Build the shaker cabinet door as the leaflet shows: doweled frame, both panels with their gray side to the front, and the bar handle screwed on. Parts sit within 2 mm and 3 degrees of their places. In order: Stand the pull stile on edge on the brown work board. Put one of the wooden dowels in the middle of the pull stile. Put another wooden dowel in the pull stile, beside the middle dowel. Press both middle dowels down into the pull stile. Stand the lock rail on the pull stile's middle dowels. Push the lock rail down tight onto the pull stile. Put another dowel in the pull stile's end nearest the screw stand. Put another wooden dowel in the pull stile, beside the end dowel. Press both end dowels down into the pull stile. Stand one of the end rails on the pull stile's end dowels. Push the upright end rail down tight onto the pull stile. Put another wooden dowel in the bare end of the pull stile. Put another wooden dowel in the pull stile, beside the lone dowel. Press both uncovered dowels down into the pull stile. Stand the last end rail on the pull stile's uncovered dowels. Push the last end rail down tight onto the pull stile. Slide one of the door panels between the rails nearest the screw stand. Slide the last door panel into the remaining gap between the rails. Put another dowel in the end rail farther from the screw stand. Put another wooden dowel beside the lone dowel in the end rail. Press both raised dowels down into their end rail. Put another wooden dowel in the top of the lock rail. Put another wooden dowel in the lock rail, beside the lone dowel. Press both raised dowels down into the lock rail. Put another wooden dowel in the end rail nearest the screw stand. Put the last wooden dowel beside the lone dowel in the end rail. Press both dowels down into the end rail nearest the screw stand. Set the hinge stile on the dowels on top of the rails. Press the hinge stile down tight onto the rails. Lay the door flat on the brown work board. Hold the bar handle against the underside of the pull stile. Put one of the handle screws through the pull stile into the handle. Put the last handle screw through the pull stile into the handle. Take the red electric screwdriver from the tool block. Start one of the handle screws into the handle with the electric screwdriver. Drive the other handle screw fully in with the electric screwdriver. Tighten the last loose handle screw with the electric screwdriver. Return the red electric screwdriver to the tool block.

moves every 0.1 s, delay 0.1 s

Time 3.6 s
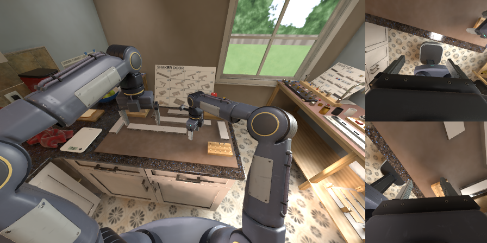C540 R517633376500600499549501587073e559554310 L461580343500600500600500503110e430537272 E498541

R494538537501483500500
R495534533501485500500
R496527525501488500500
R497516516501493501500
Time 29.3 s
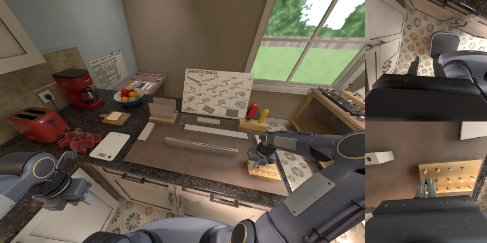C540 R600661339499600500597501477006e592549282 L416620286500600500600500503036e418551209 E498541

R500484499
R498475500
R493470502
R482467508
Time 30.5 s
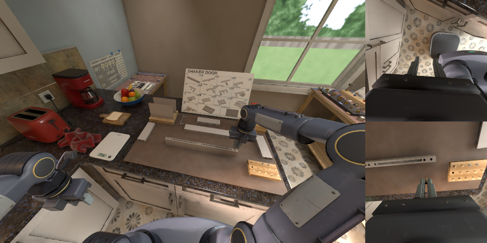C540 R570633354500600500597500477006e583544282 L416620286500600500600500503036e418551209 E498541

R452497522e488509529
R451502522e484511532
R450507522
R451513521
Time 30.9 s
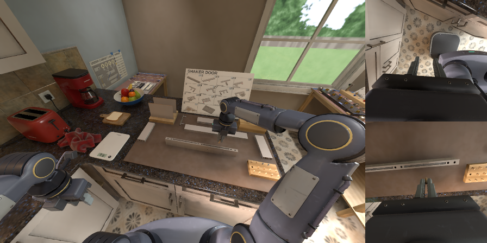C540 R550631363500600500597500477006e578548295 L416620286500600500600500503036e418551209 E498541

R453517521
R461519518501500500500
R468521514
R482521508
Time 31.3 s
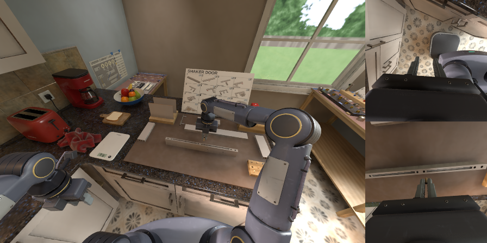C540 R531638372500600500597500477006e569554308 L416620286500600500600500503036e418551208 E498541

R494518502
R500510499
hold
hold
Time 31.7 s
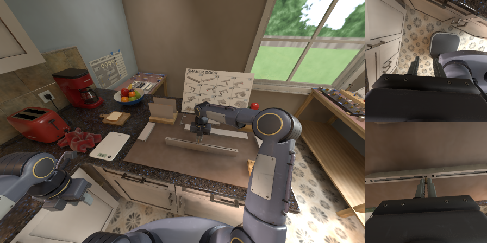C540 R526645374500600500597500477006e565558313 L416620286500600500600500503036e418551208 E498541

hold
hold
hold
hold
R501499499
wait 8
R499503499501500500500
R498508500
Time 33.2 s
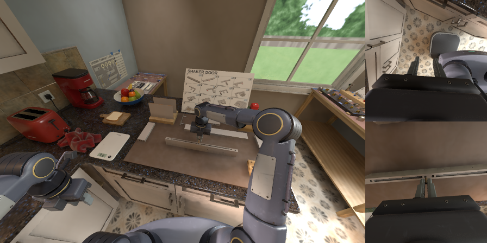C540 R526645375500600501597500477006e566558313 L416620286500600500600500503036e418551208 E498541

R499511500
R500511500501500501510
R501509499501500501508
R500506499
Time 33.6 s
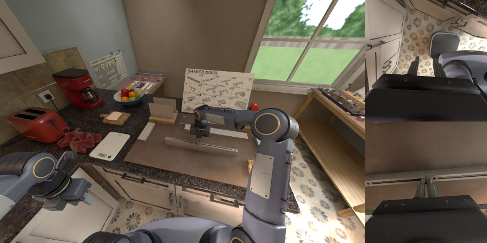C540 R526650375500600502597501477006e565559314 L416620286500600500600500503036e418551209 E498541

R500505499
hold
hold
hold
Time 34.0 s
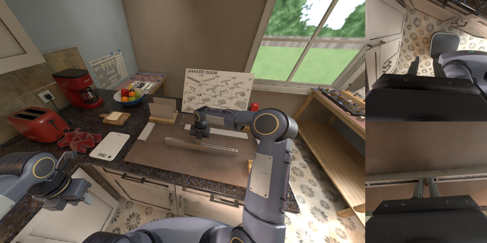C540 R526651375500600502597501477014e565559315 L416620286500600500600500503036e418551209 E498541

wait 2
R501491499
R503482497
R510473492
R520470486
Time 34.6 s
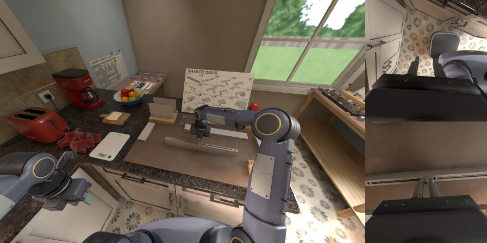C540 R526648375499600502597501477014e566558313 L416620286500600500600500503036e418551208 E498541

R534474480499500500500e524484473
R544483475499500500504
R549493472
R549498471
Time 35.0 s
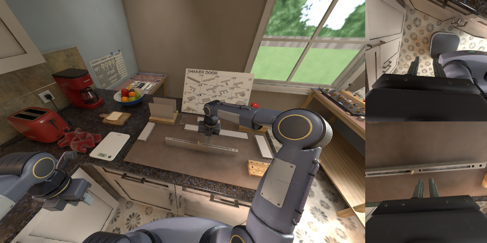C540 R538638367499600502597501477014e574551302 L416620286500600500600500503036e418551209 E498541

R549503472
R548507472499499500500
R548512472
R548514472499500500500
